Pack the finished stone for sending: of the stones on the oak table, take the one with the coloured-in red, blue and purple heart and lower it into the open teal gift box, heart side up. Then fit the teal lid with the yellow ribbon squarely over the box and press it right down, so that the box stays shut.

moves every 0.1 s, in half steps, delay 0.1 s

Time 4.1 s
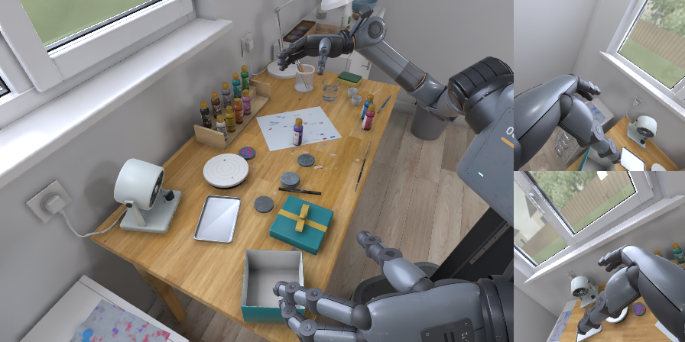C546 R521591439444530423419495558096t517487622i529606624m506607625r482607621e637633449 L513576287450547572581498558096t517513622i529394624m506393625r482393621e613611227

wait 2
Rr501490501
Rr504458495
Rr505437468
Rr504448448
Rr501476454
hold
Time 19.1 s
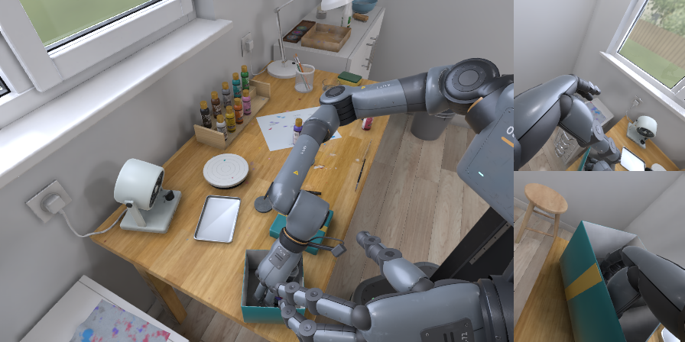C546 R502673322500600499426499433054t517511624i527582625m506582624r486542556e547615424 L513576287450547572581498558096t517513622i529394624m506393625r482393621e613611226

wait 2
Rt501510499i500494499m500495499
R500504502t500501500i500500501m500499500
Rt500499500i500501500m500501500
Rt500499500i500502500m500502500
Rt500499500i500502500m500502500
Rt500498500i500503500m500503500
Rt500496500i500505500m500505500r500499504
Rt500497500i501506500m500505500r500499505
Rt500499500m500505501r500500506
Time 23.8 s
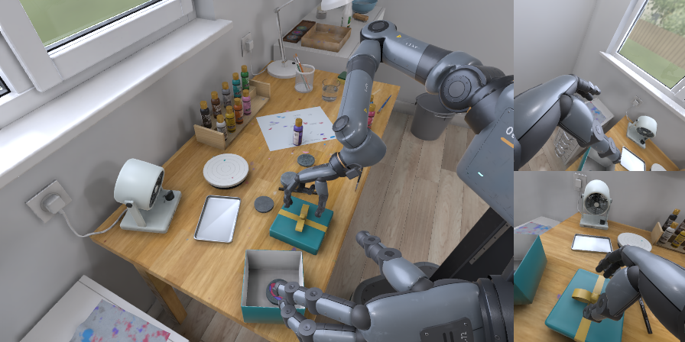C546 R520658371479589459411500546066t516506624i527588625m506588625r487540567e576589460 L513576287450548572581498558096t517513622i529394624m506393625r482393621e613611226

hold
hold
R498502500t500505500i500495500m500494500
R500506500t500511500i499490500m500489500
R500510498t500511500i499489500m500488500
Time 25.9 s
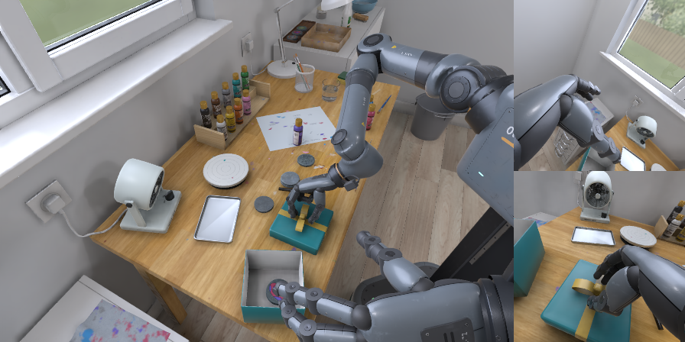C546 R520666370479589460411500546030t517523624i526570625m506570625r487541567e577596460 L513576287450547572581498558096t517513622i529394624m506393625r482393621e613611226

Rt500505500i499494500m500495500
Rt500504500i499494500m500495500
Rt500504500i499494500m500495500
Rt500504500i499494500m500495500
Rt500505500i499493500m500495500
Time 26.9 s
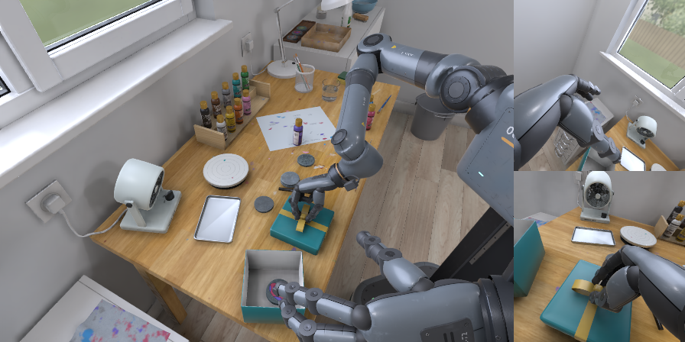C546 R520666370479589460411500546011t517532623i525559625m506559624r487541565e577596460 L513576287450547572581498558096t517513622i529394624m506393625r482393621e613611226

Rt503525491r500500497
Rm500490495r500500497
Rr500500497
Rr500500497
hold
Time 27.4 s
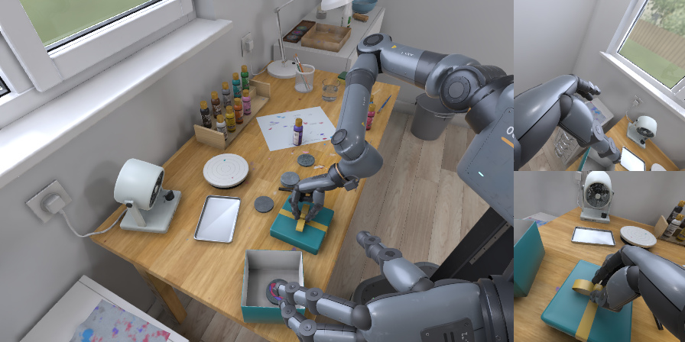C546 R520666370479589459411500546010t516532623i525559625m506560624r487541560e577596460 L513576287450547572581498558096t517513622i529394624m506393625r482393621e613611226

R500486500r500501497
R500464500
R500442500
R500426500r500501499
R500412498
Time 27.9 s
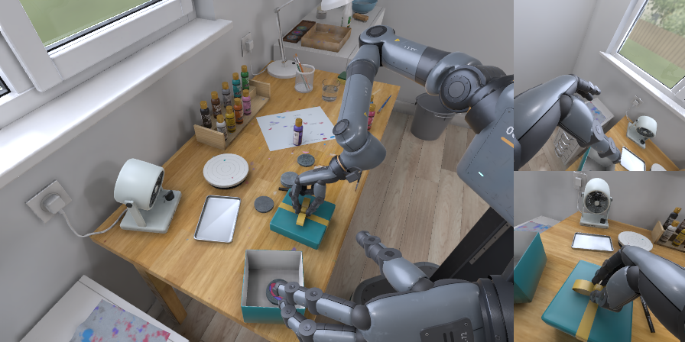C546 R520655371479589460411500546010t516532623i525559625m506559624r487542557e577587461 L513576287450547572581498558096t517513622i529394624m506393625r482393621e613611226

R498404498
R491410481500494500500
R480426457500488500500
R468456432498482500500
R459488416498478498500
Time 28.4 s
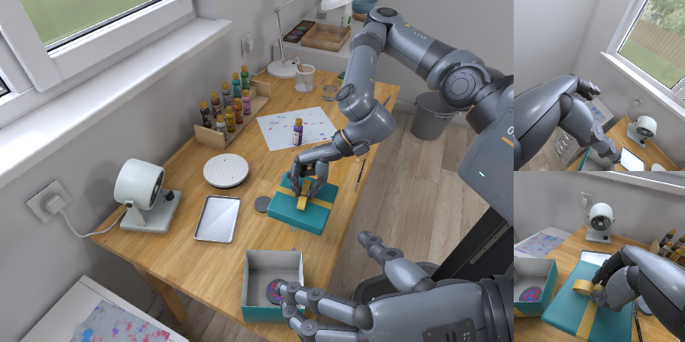C546 R517634362482589458408500539010t516532623i525558625m506559624r486542557e572584458 L513576287450547572581498558096t517513622i529394624m506393625r482393621e613611226

R457508405498476500500
R457512404500476502500
R459512406500476502500
R459510406498476500500
R463510414498478500500
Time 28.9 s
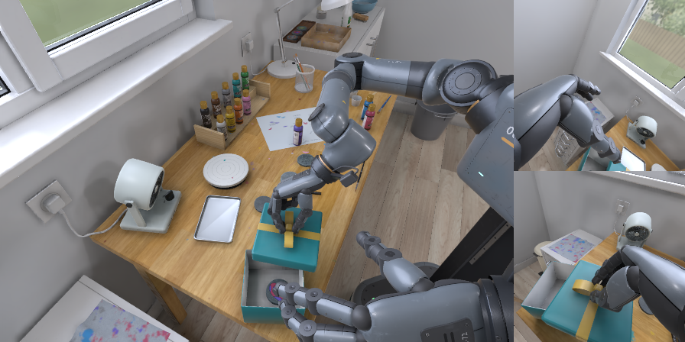C546 R506636337492589455402501518010t516532623i525558625m506559624r486542557e554604441 L513576287450548572581498558096t517513622i529394624m506393625r482393621e613611226

R464510426498480502500
R471508440498484502500
R479506453498490502500
R486504471498494502500
hold
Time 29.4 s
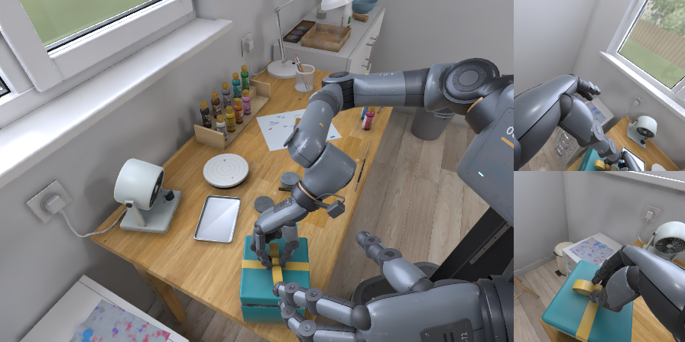C546 R499638322498589454400500505010t516532623i525558625m506559624r486542557e547608429 L513576287450547572581498558096t517513622i529394624m506393625r482393621e613611226

R498502500500500500500
hold
hold
R502502502498500500500
R502506502
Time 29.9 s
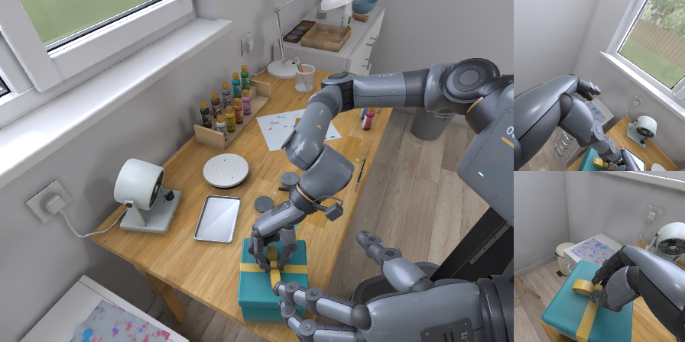C546 R498639322498588453400500504010t516532623i525558625m506559624r486542557e547608429 L513576287450547572581498558096t517513622i529394624m506393625r482393621e613611226

R502510504496500498500
R502512502
R500510502
R500510500
R500510500
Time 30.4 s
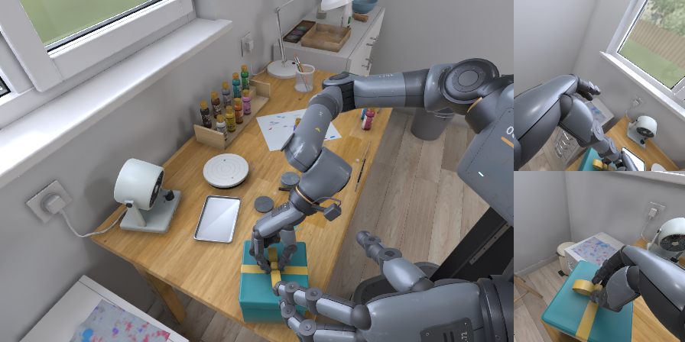C546 R499641322499588452400501504010t516532623i525558625m506559624r486542557e548609430 L513576287450547572581498558096t517513622i529394624m506393625r482393621e613611226

R500510500
R500510500
R500508500
R500508500
R500506500
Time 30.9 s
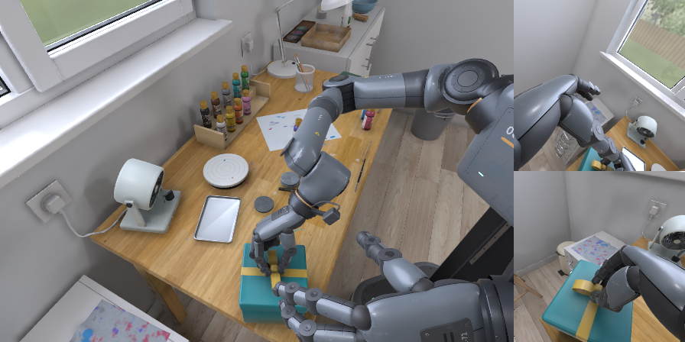C546 R499644322499588452400501504010t516532623i525558625m506559624r486542557e549610430 L513576287450547572581498558096t517513622i529394624m506393625r482393621e613611226

hold
Rt505525491i499485494m500491496
hold
hold
R502504500
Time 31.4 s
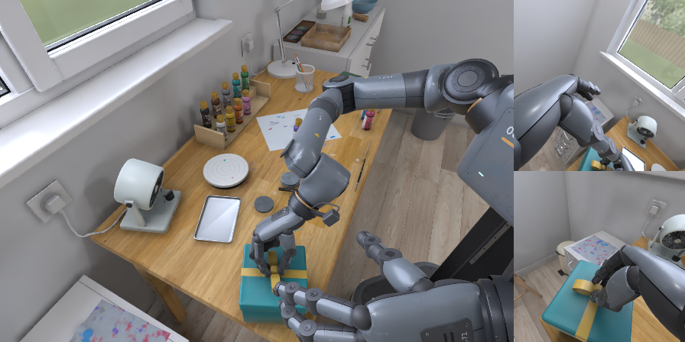C546 R499644322499588452400501504010t517532623i525558625m506559624r486542557e549611430 L513576287450547572581498558096t517513622i529394624m506393625r482393621e613611226

R502510500
R502516500
R500516502
R500514502
R500516500
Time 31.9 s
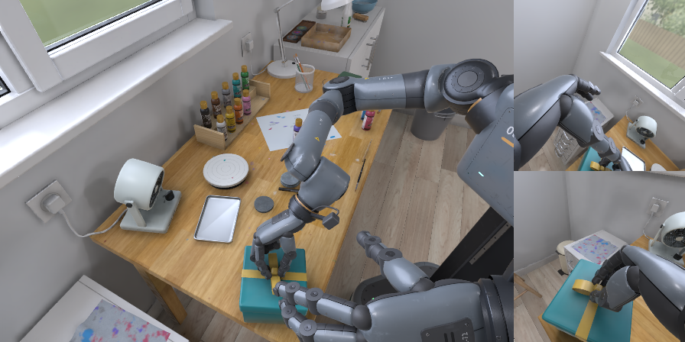C546 R499647322499588452400501504010t517532623i524558625m506559624r486542557e549612430 L513576287450547572581498558096t517513622i529394624m506393625r482393621e613611226

R500516500
R500514500
R502516500
R502518500
hold
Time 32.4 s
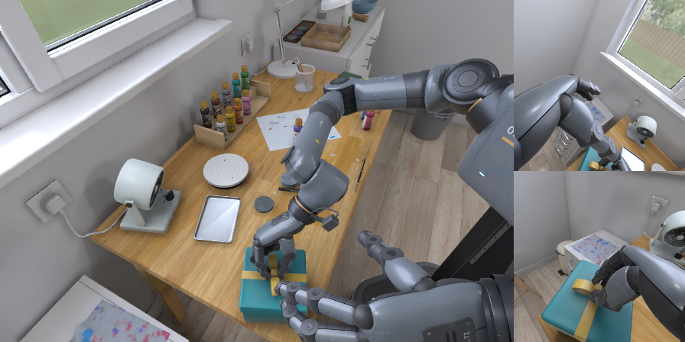C546 R499649322498587451400500504010t517532623i525558625m506559623r486542557e550612430 L513576287450547572581498558096t517513622i529394624m506393625r482393621e613611226

R500518500
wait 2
R500512500t502518494i499489496m500494498
R502508500t501505499i500497499m500498500
R500506500t500499500i500501500m500501500
R500506500t500499500i500501500m500501500
Rt500499500i500502500m500503500
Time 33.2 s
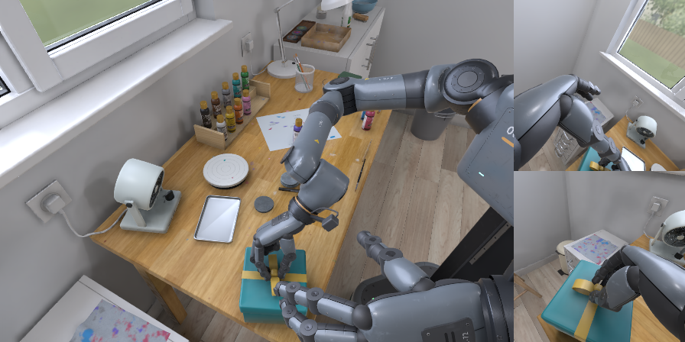C546 R498649322499587451400501504013t517530624i525560625m506559623r486542557e549612430 L513576287450547572581498558096t517513622i529394624m506393625r482393621e613611226

Rt500498500i500502500m500504501
Rt500494500i501508500m500508502r500499502
R500500502t500489500i501513500m500517502r500499505
R500482502t500486500i502516500m500524502r500499505
R500464500t500485500i502516500m500529501r500499506e496492500
R502442500t500490500m500515500r500499505e494486500
